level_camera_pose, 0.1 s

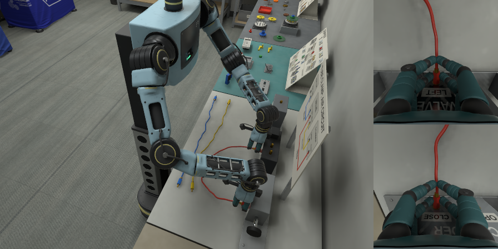R 222 891 437, -6 100 1, 34 1 94, 0, tips 19 -5 132, 19 9 132, -19 14 130, -19 -11 130. L 328 891 712, -5 100 2, 36 0 93, 0, tips 19 7 131, 19 -5 131, -19 -11 130, -19 14 131. Base. Camera 949, 1 72 69, 100 -2 0
R556723359494600501534501594000t500500500i500500500m500500500r500500500 L582723428495600502536500593000t500500500i500500500m500500500r500500500 B500500500

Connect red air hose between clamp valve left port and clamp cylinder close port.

R555723359495600501535501594000t500531478i500458466m500459471r500539470 L581723429496600502536500593000t500470479i500541465m500539470r500459471 B501500501
